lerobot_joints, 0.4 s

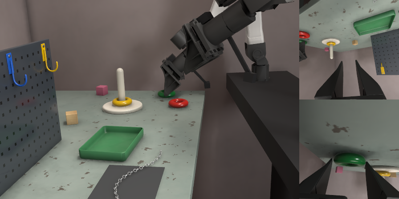R joints -2 6 153 -27 90 0, 404 -315 820, 75 -3 -66, 4 100 0, 75. L joints 31 -30 140 12 90 0, 336 134 993, 72 -44 -53, 52 86 0, 29. Camera 381 998 1168, 7 -96 -28, -100 -6 -5
{"right_j1.pos": -2.4, "right_j2.pos": 5.8, "right_j3.pos": 153.1, "right_j4.pos": -27.4, "right_j5.pos": 90.1, "right_j6.pos": -0.1, "right_grip.pos": 100, "left_j1.pos": 31.1, "left_j2.pos": -29.9, "left_j3.pos": 140.0, "left_j4.pos": 12.2, "left_j5.pos": 90.1, "left_j6.pos": -0.2, "left_grip.pos": 38}

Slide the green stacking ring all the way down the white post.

{"right_j1.pos": -2.3, "right_j2.pos": 7.5, "right_j3.pos": 152.2, "right_j4.pos": -28.2, "right_j5.pos": 90.2, "right_j6.pos": -0.1, "right_grip.pos": 100, "left_j1.pos": 31.1, "left_j2.pos": -29.9, "left_j3.pos": 140.0, "left_j4.pos": 12.2, "left_j5.pos": 90.1, "left_j6.pos": -0.2, "left_grip.pos": 38}
